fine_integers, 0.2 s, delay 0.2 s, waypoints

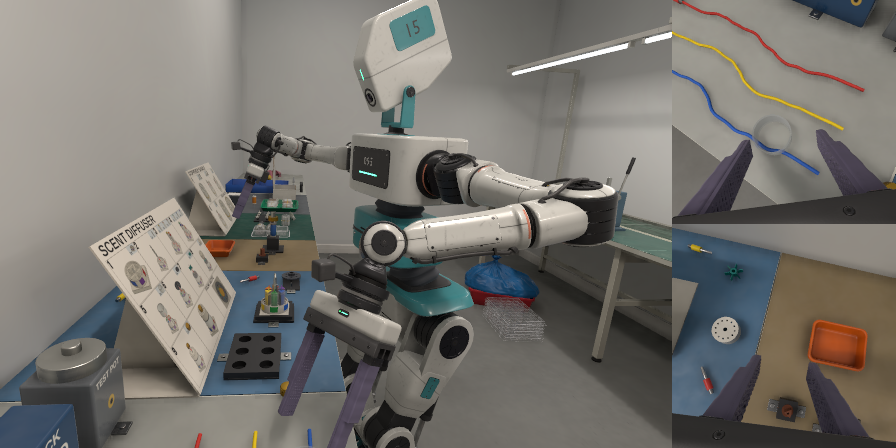R 439 -328 179, 37 -9 -92, -22 -97 0, 60. L 483 512 69, 45 18 -87, 39 -92 1, 84. Base. Camera 641 918 449, -39 -89 -24, -92 39 5
43873,-32833,17902,30188,-3403,5994,5965,48265,51153,6891,-28936,-5912,-7493,8360,0,0,0

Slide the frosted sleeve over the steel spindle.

43890,-32807,17897,30214,-3441,5953,5964,48281,51136,6898,-28946,-5934,-7449,8360,-41,0,1
